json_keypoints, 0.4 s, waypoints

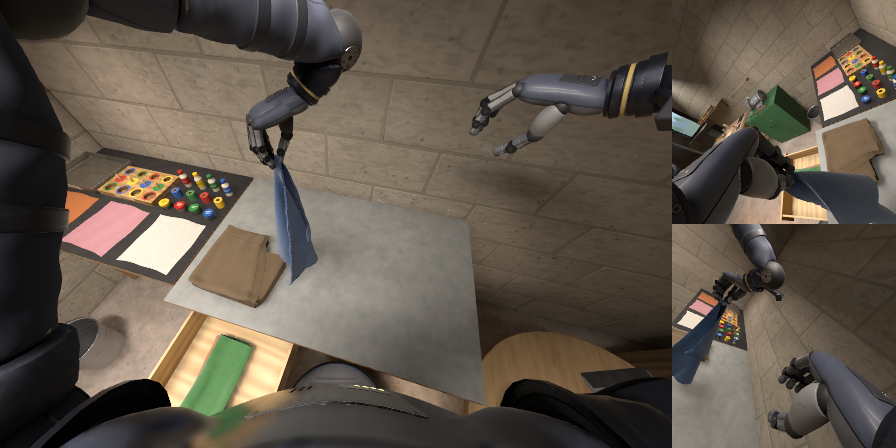R 489 -274 1402, 26 26 -93, 66 66 37, 38, tips 15 20 125, 21 74 125, 4 73 125, -13 74 122, -28 76 109. L 507 126 1348, -16 12 -98, 12 -98 -14, 0, tips 12 -37 125, 21 -50 126, 3 -51 126, -13 -47 121, -28 -49 109. Base. Head 0 53. Camera 125 0 1627, 61 0 -80, 0 -100 0
{"right": {"points": [457.3, -306.2, 1513.4, 469.4, -293.5, 1391.2, 507.7, -255.3, 1412.8], "thumb": [15.0, 20.2, 124.7], "index": [21.2, 73.6, 125.4], "middle": [3.8, 73.5, 125.3], "ring": [-12.5, 73.5, 121.6], "little": [-27.8, 75.7, 108.9]}, "left": {"points": [526.3, 111.7, 1465.5, 508.6, 116.3, 1346.5, 506.3, 136.0, 1349.3], "thumb": [12.4, -36.5, 125.4], "index": [21.3, -50.2, 125.6], "middle": [3.3, -50.7, 125.6], "ring": [-12.8, -46.9, 121.5], "little": [-27.8, -48.9, 109.1]}, "base": [0.0, 0.0, 0.000], "head": [0.000, 0.919]}

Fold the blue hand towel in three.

{"right": {"points": [457.1, -306.2, 1513.5, 469.2, -293.6, 1391.2, 507.6, -255.3, 1412.9], "thumb": [14.9, 20.3, 124.7], "middle": [3.7, 73.4, 125.4], "ring": [-12.2, 73.5, 121.3], "little": [-27.7, 75.7, 108.9]}, "left": {"points": [526.2, 111.7, 1465.7, 508.6, 116.3, 1346.7, 506.2, 135.9, 1349.5], "thumb": [20.1, -74.5, 106.6], "index": [18.9, -28.4, 114.9], "middle": [4.9, -39.6, 119.7], "ring": [-12.0, -46.7, 121.9], "little": [-28.0, -49.2, 109.0]}, "head": [-0.001, 0.919]}
